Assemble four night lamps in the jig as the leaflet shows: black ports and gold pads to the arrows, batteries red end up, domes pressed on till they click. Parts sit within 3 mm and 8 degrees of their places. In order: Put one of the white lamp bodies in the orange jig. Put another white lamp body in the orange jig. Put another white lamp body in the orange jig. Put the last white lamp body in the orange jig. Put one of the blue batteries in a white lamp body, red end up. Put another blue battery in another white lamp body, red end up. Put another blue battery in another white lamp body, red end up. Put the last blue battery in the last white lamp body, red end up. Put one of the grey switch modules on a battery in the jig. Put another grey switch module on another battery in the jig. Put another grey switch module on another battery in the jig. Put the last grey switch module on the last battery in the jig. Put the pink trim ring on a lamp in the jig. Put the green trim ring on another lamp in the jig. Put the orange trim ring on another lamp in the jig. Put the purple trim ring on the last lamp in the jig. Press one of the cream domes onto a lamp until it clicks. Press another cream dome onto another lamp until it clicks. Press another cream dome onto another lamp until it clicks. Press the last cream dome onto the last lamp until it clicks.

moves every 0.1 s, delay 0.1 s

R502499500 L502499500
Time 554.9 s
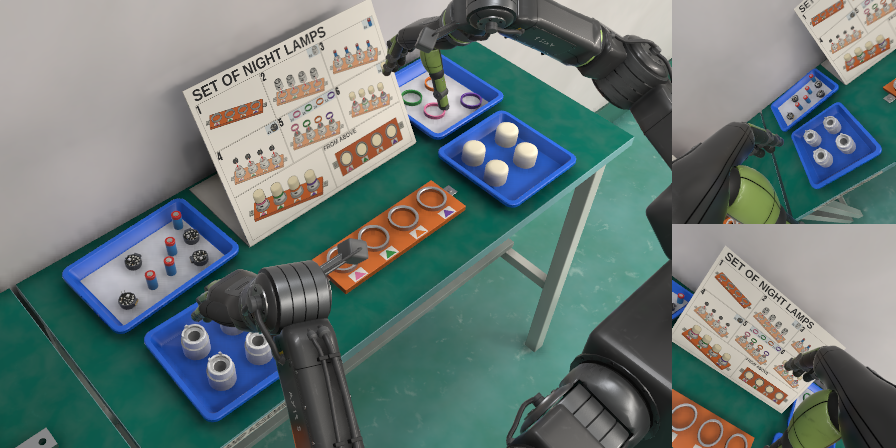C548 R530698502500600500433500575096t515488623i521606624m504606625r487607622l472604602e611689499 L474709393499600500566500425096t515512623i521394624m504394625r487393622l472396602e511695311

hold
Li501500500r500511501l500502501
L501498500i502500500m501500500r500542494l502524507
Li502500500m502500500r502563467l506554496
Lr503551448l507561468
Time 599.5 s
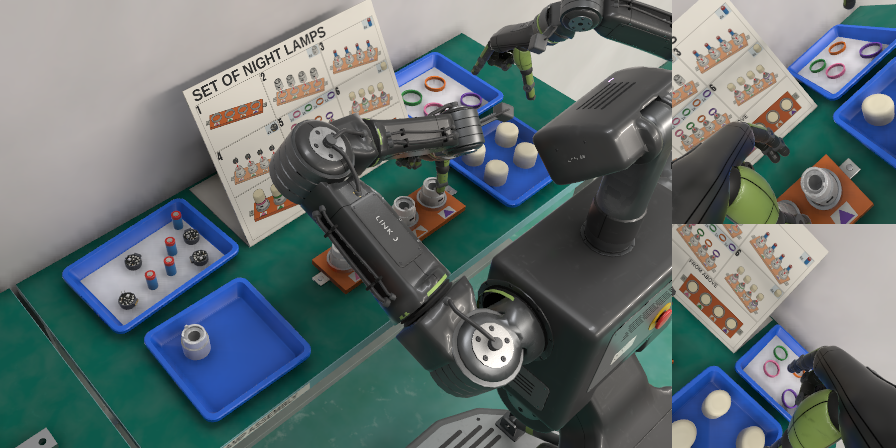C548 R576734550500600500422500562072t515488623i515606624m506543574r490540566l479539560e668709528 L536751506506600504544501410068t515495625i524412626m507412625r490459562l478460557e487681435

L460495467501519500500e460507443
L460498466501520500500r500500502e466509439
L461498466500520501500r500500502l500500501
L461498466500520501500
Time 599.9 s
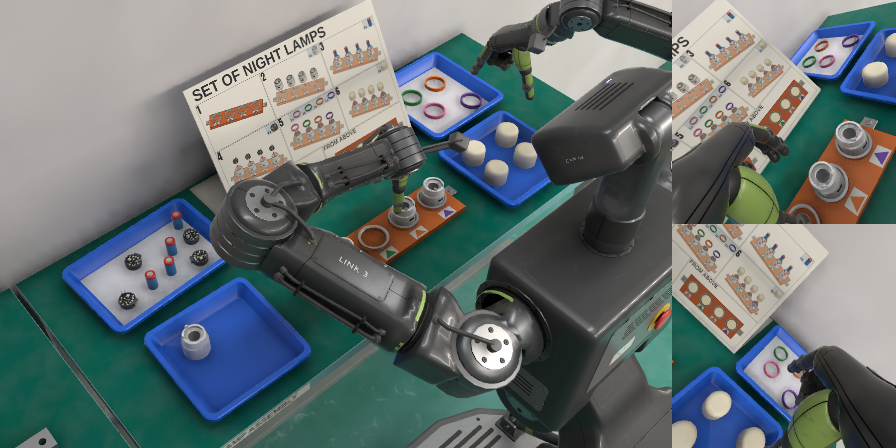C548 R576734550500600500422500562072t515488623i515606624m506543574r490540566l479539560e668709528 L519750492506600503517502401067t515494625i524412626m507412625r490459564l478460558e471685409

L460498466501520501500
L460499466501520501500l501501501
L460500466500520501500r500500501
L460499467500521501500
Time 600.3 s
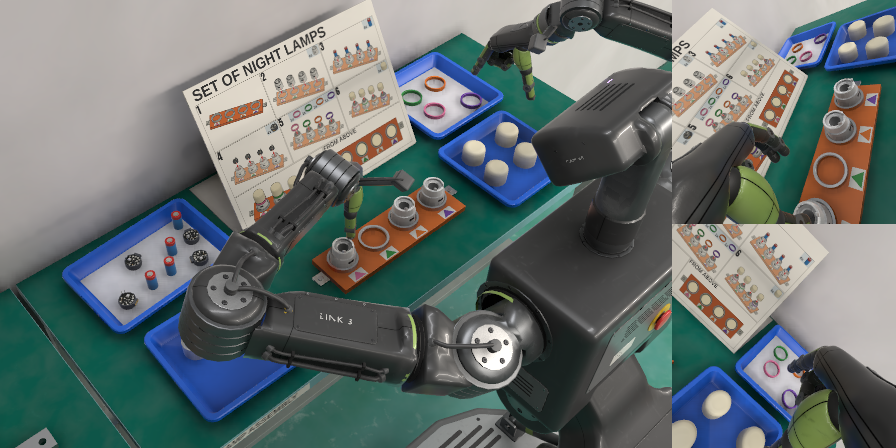C548 R576734550500600500422500562072t515488623i515606624m506543574r490540566l479539560e668709528 L501749478506600503487503401067t515494625i524412626m507412625r490459566l479461560e465695383

L459499467500521501500e501521458
L460499466500521501500e503518466
L460499466500521502500e504515473
L460499467500521502500e504512479
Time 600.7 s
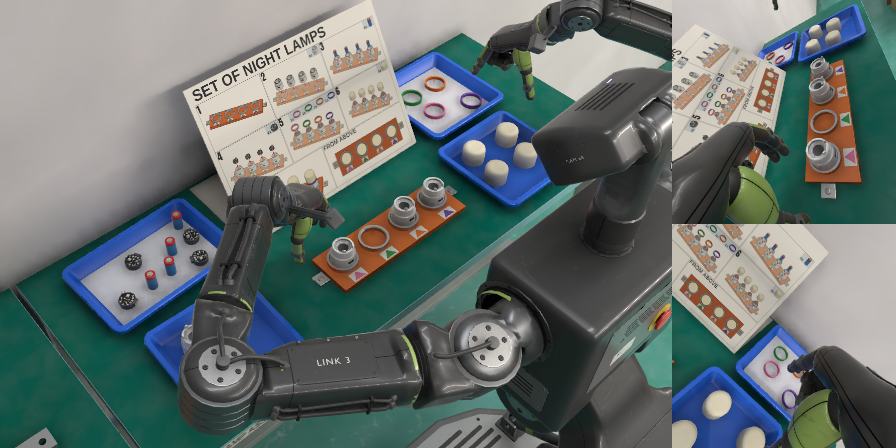C548 R576734550500600500422500562072t515488623i515606624m506543574r490540566l479539560e668709528 L484749464505600502458503409067t515494625i524412626m507412625r490459566l479461560e466703367

L461499467500520502500e503509487
L461499467500520502500
L461499468500520502500
L460499468499521502500
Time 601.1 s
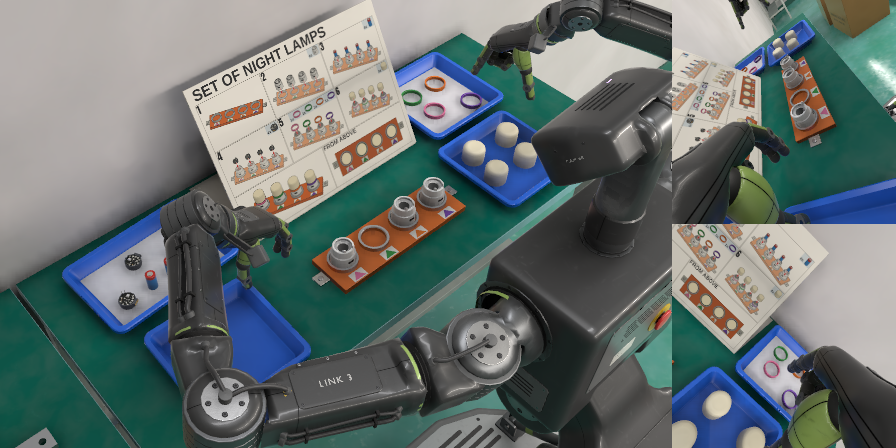C548 R576734550500600500422500562072t515488623i515606624m506543574r490540566l479539560e668709528 L466749450503600502434503425067t515494625i524412626m507412625r490459566l479461560e468707362

L460500467499521502500
L461502468499520502500
L464505470499517502500e497496510
L470507475499514502500e497497510
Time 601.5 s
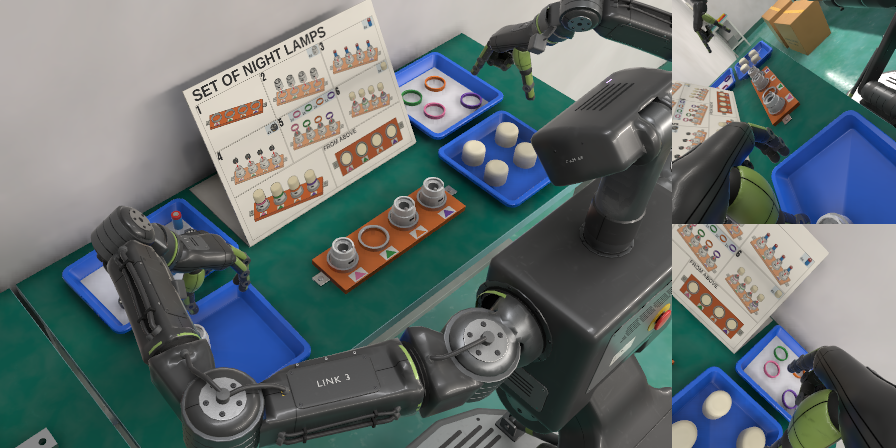C548 R576734550500600500422500562072t515488623i515606624m506543574r490540566l479539560e668709528 L449750436502600501415502447067t515494625i524412626m507412625r490459566l479461560e467707365

L479509483499508502500
L489511490
L496507496499501501500
hold
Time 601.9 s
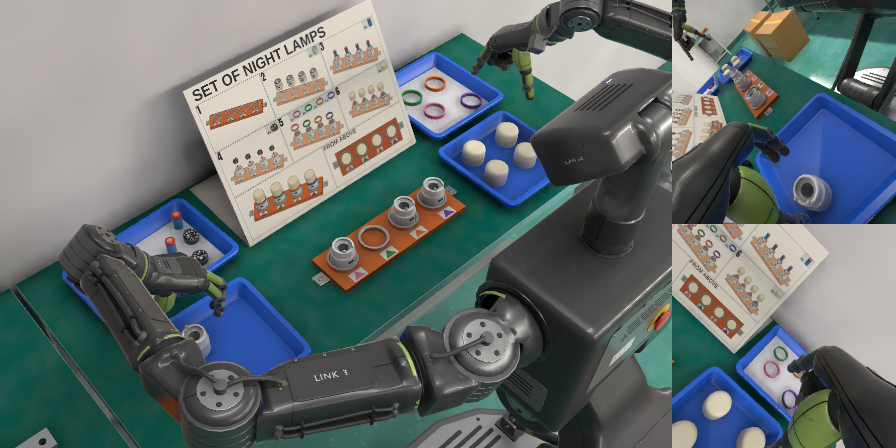C548 R576734550500600500422500562072t515488623i515606624m506543574r490540566l479539560e668709528 L443754431500600501412501453067t515494625i524412626m507412625r490459566l479461560e466708366

hold
hold
hold
hold
L501499501
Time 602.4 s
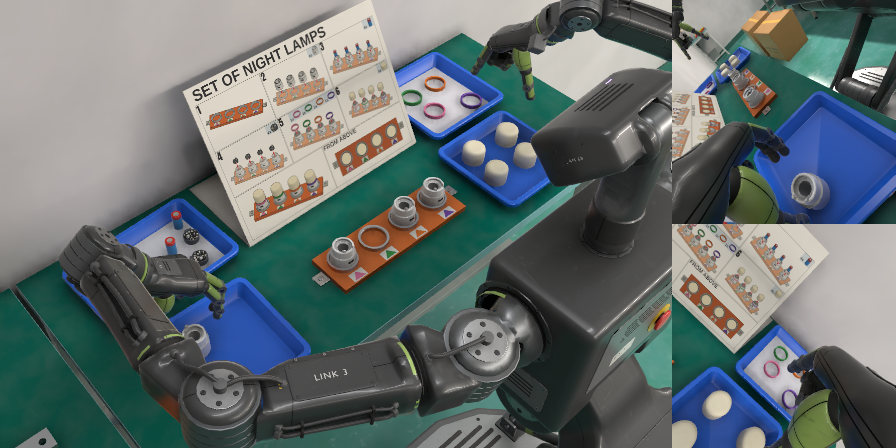C548 R576734550500600500422500562072t515488623i515606624m506543574r490540566l479539560e668709528 L443754431500600500412500453067t515494625i524412626m507412625r490459566l479461560e466708366

hold
hold
hold
L501499499500502500500
L501499499500505500500
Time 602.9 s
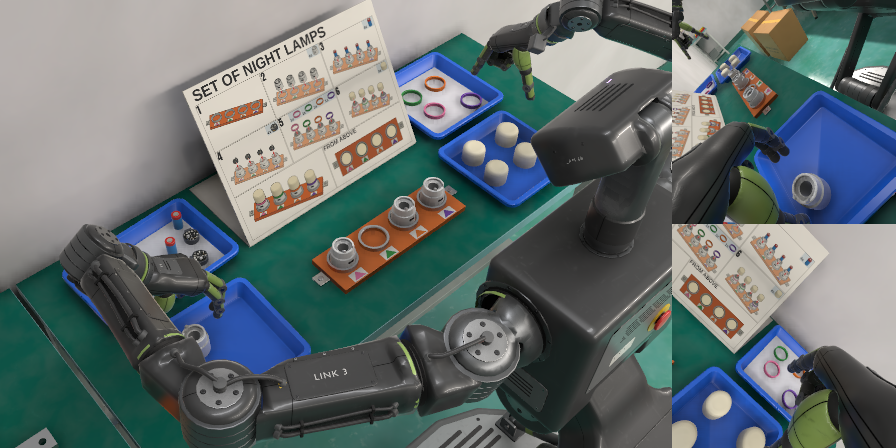C548 R576734550500600500422500562072t515488623i515606624m506543574r490540566l479539560e668709528 L443754431500600500411500454067t515494625i524412626m507412625r490459566l479461560e466708367

L500499500500509500500
L500499500499511500500
L501499499499512500500
L501499499500512500500
